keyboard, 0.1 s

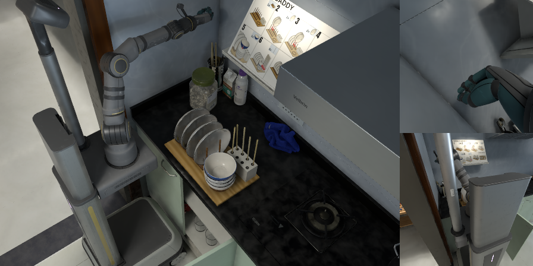R 33 1029 1566, 15 14 98, 99 2 -16, 0, tips 13 34 104, 20 45 105, 5 42 105. Base. Camera 2323, 0 77 64, 100 0 0

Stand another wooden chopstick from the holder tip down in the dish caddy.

> z20 thumb 0 -12 1 index -1 14 0 middle 0 -4 -13
